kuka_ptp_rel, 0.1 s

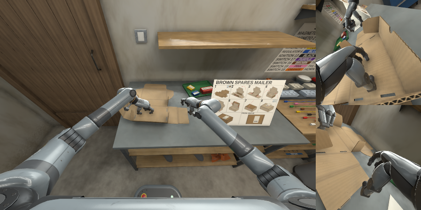R joints 14 41 -27 100 36 -41 10, 622 -205 840, 22 13 -97, 88 41 25, 35, tips 17 11 111, 27 81 113, 6 44 75, -13 40 66. L joints 40 32 -40 76 79 -65 -52, 603 91 806, 0 -4 -100, -17 99 -3, 33, tips 18 -13 110, 27 -80 113, 6 -44 75, -13 -41 67. Torso joints 669. Base. Head 0 48. Camera 122 0 1422, 67 0 -74, 0 -100 0

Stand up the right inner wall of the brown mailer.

R: PTP_REL {A1 0.58, A2 -0.17, A3 -0.28, A4 -1.21, A5 0.36, A6 0.04, A7 -0.28}
R: GRIP(34.6)
L: GRIP(44.0)
